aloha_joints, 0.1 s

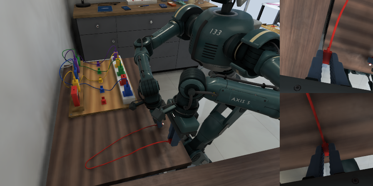R joints 77 -11 -88 61 91 -89 -98, 404 141 18, -24 5 -97, -18 -98 0, 11. L joints 98 65 -90 104 91 -90 -150, 465 320 152, 12 -2 -99, -17 -99 0, 15. Torso joints 291. Base. Camera 707 598 614, -33 -71 -62, -91 42 0
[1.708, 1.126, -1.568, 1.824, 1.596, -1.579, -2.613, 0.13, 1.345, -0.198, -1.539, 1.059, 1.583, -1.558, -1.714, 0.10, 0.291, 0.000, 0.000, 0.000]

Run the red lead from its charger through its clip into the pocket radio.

[1.755, 1.071, -1.540, 1.828, 1.604, -1.605, -2.525, 0.00, 1.459, -0.164, -1.520, 1.163, 1.614, -1.596, -1.659, 0.00, 0.290, 0.000, 0.000, 0.000]
